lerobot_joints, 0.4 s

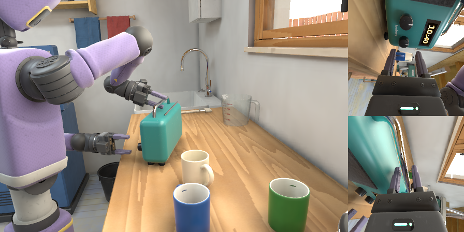R joints 118 21 -133 113 -113 112 66, 381 -216 185, 36 -85 -38, 8 -37 92, 24. L joints 23 22 -70 101 135 -9 161, 259 -144 62, 23 -97 0, 0 0 100, 42. Torso joints 408. Camera -326 -670 372, 83 48 -28, 48 -87 -6
{"right_j1.pos": 117.7, "right_j2.pos": 21.2, "right_j3.pos": -133.2, "right_j4.pos": 112.8, "right_j5.pos": -112.9, "right_j6.pos": 111.5, "right_j7.pos": 66.5, "right_grip.pos": 35, "left_j1.pos": 23.3, "left_j2.pos": 22.1, "left_j3.pos": -70.1, "left_j4.pos": 101.2, "left_j5.pos": 134.9, "left_j6.pos": -8.8, "left_j7.pos": 160.7, "left_grip.pos": 62, "t1.pos": 408.4}

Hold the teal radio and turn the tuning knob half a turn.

{"right_j1.pos": 117.9, "right_j2.pos": 21.5, "right_j3.pos": -133.9, "right_j4.pos": 113.6, "right_j5.pos": -114.2, "right_j6.pos": 110.9, "right_j7.pos": 66.0, "right_grip.pos": 35, "left_j1.pos": 23.3, "left_j2.pos": 20.0, "left_j3.pos": -70.1, "left_j4.pos": 99.2, "left_j5.pos": 134.7, "left_j6.pos": -8.5, "left_j7.pos": 160.2, "left_grip.pos": 62, "t1.pos": 408.4}
